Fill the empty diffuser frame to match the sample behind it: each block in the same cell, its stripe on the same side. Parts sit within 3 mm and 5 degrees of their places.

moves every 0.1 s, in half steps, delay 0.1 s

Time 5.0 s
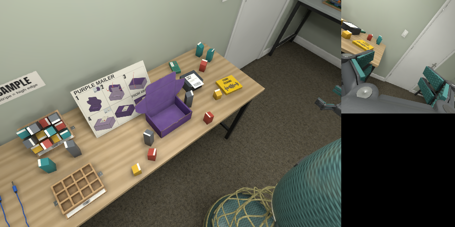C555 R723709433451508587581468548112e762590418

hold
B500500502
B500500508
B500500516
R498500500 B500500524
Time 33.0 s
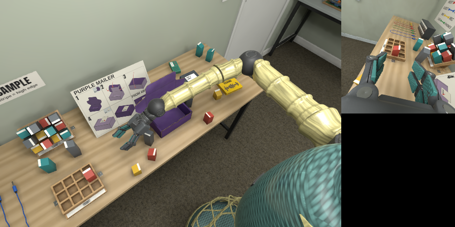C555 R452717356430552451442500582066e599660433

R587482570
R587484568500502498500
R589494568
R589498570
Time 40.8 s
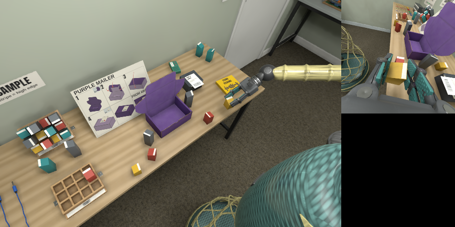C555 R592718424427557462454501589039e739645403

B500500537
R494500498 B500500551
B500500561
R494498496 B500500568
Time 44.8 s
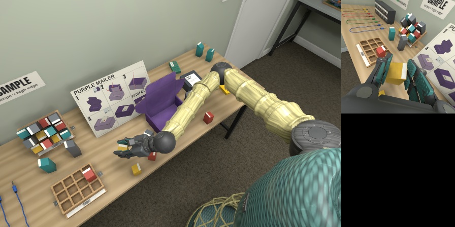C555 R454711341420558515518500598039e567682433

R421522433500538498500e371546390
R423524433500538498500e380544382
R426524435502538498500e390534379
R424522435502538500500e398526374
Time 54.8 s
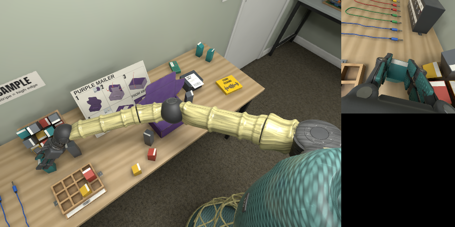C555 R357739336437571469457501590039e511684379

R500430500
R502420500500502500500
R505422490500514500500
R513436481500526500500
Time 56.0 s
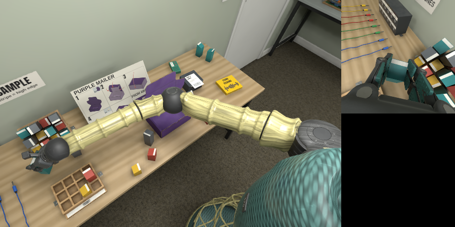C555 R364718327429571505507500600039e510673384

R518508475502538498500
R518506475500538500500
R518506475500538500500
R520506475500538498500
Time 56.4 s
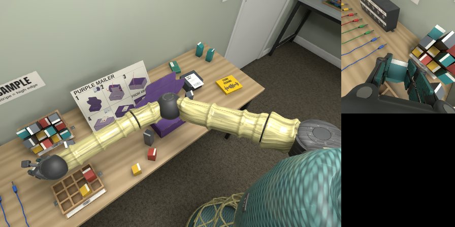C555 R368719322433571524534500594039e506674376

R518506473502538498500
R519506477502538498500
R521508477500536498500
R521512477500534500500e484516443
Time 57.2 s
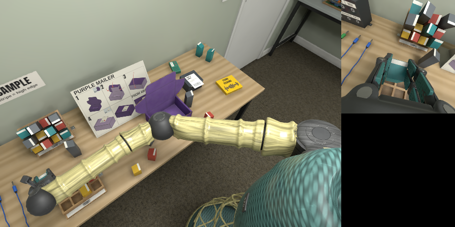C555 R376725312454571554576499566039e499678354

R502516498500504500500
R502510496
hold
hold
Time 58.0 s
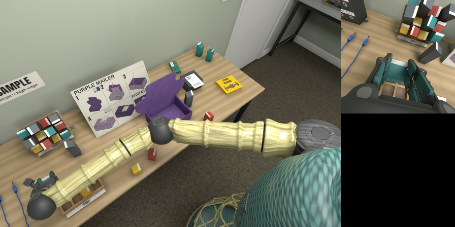C555 R377729312456571556578499562039e499680351

R500508498
R498516498
R498518500
R500516500
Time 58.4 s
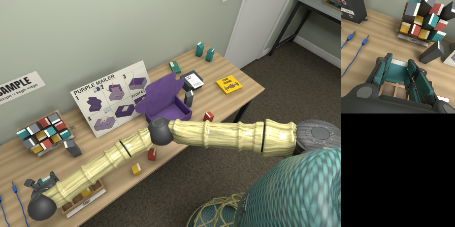C555 R376731312457571556578499562039e499680350

R502516498
R502524498
R500532500
R498538502
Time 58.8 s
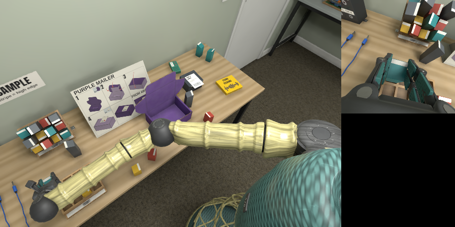C555 R377732312455569557578499562039e499681349

hold
R496534504
hold
R496530506
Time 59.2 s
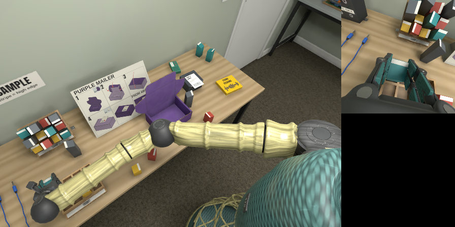C555 R377733311455569557578499562039e499682349

R496528506
R494512506
R494494506
R496476506
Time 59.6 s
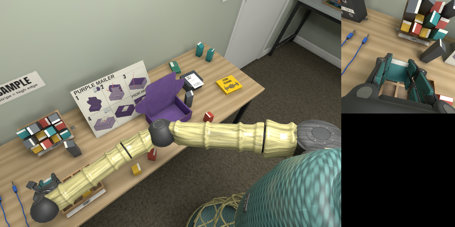C555 R377733311456570556578499562039e499682349

R500462502
R502460498
R500472500
R498484502
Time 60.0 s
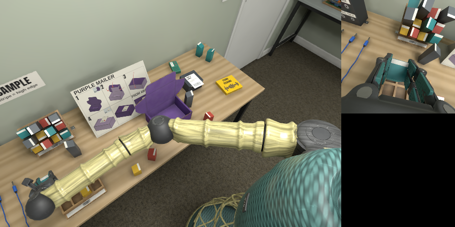C555 R376726312456571555578499563039e499678351

R500490502
hold
hold
hold
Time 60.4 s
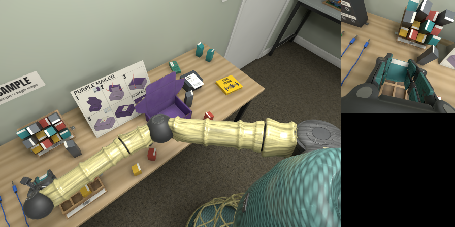C555 R376724312456571556578499562039e498677352

hold
hold
R500512498496500496500
R500526498491500493500
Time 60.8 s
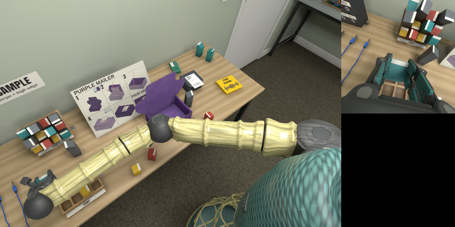C555 R376725312457571555578499562039e498677351

R500532500
R500530500
R500524498
R502518498
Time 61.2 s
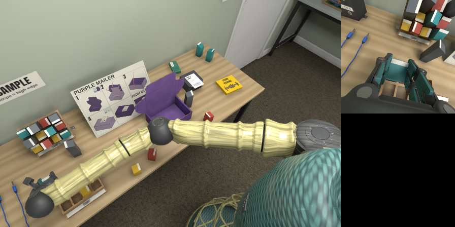C555 R376732312459574553578499562039e499680350

R502516498
R500514500
R500508500
hold
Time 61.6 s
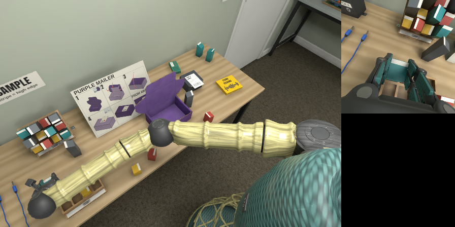C555 R376735312459574553578499562039e499681349

hold
hold
R500506500
R500512500
R500516500
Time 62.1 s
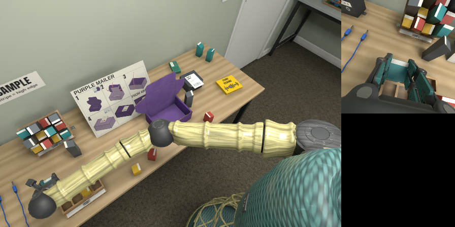C555 R376736312459574553578499562039e499682349

R500512500
R502506500
hold
hold
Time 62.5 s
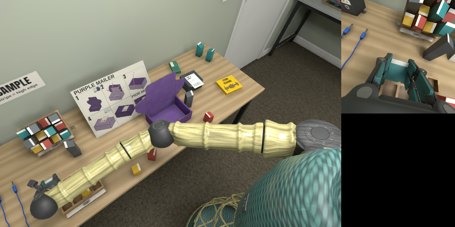C555 R376738312458574553578499562039e499683349

R500502500
R500502500500500498510
R500502500500500498508
hold
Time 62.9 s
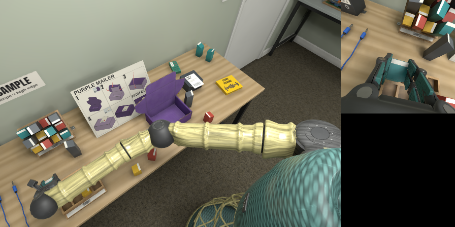C555 R376738312459574553578499562044e499683349

R500500500
R500496500
R500478500e500498502
R502458500
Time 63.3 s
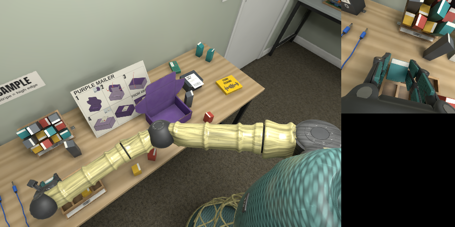C555 R376737312459575553578499563047e499683348

R508438501
R520426501500498502519
R550436503500490502500
R583456507500484500500
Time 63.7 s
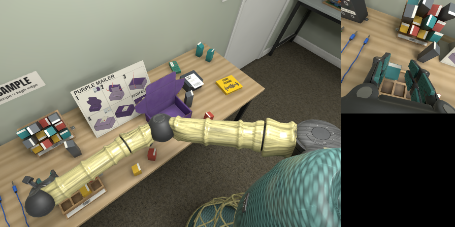C555 R380724312458574552577499564055e499679353

R601474513500482500500
R603488515502482500500
R605498517502482500500e554518597
R605500519500480500500e558518592
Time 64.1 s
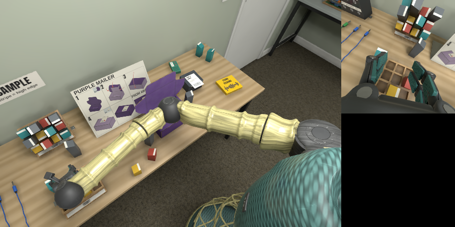C555 R401719314450573546567499574066e508679376

R606500525500480500500e562512592
R604500527500480498500e562508586
R604500529502480498500
R602498531502480500500
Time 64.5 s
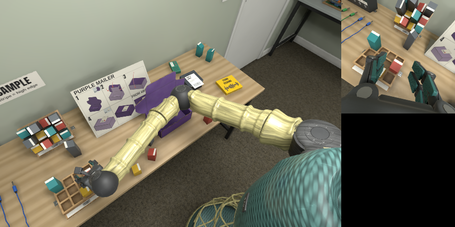C555 R423719319443573538555500584066e521682396

R603498535500480500500
R601500538500482500500
R599500542500480500500
R599500544500480500500e597494578
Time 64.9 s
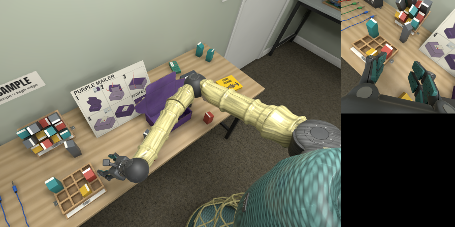C555 R445718327437572529542500591066e537681414

R597500546500480500500e603492573
R595502548500480500500e609486571
R594500552500480500500e617478571
R594502556500480500500e629474568
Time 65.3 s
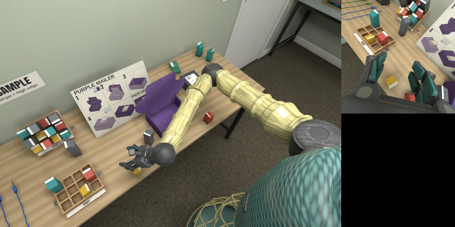C555 R466718337432571519527500596066e559679430

R590506558500480500500e636472561
R584512557500480500500e637472549
R569522548500484500500
R553528537500488500500
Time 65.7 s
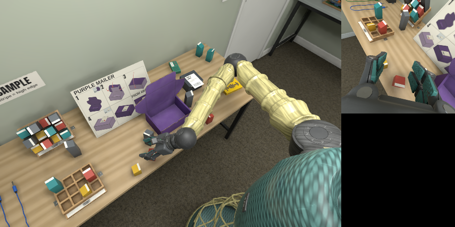C555 R484720350430571509513500599066e588673443

R532528524500492500500
R517522513
R508516503
R502510500
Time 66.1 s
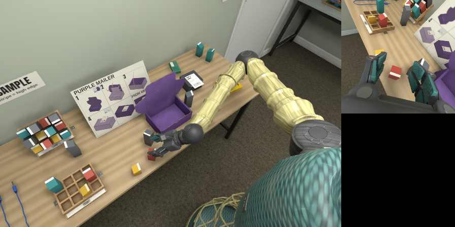C555 R491725354429571506508500600066e602671447

hold
R500500500500498500500
hold
R498500500
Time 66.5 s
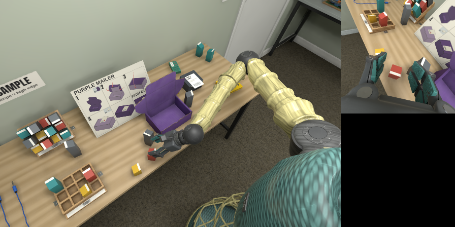C555 R491726354429571505508500600066e603671447

R496502498
R490516501500504500500
R482530505500508500500
R478542507500510498500
